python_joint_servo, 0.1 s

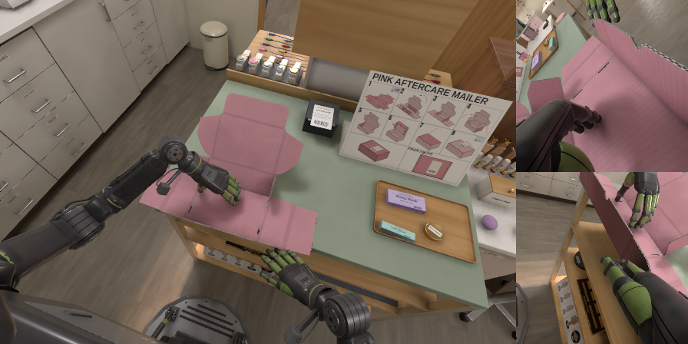R joints -23 51 6 135 67 -70 -16, 273 -238 870, -13 5 -99, 68 74 -5, 30, tips 56 104 75, 27 144 96, 4 154 102, -17 145 97, -40 123 85. L joints 35 15 -33 89 60 -85 -55, 473 38 865, 10 -1 -99, 1 100 -1, 96, tips 15 12 123, 21 -106 124, 3 -107 125, -13 -107 121, -28 -104 102. Torso joints 455. Base. Camera 146 -167 1580, 54 13 -83, 32 -95 5
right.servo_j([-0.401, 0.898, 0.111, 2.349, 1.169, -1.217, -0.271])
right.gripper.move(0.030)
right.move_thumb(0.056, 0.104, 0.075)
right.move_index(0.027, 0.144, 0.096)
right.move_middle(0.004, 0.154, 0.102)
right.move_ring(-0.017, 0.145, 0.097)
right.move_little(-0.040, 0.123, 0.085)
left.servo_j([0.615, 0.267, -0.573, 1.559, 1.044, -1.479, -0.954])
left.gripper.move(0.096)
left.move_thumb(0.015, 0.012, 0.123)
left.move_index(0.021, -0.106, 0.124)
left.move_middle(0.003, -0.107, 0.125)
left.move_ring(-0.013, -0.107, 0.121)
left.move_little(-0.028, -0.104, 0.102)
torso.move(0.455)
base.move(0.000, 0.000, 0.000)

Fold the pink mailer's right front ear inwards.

right.servo_j([-0.128, 0.915, -0.046, 2.251, 1.199, -1.337, -0.235])
right.move_index(0.027, 0.143, 0.097)
right.move_middle(0.004, 0.154, 0.101)
right.move_ring(-0.018, 0.145, 0.097)
left.servo_j([0.622, 0.262, -0.607, 1.529, 1.013, -1.502, -0.952])
left.gripper.move(0.088)
left.move_middle(0.009, -0.093, 0.128)
left.move_little(-0.029, -0.105, 0.102)
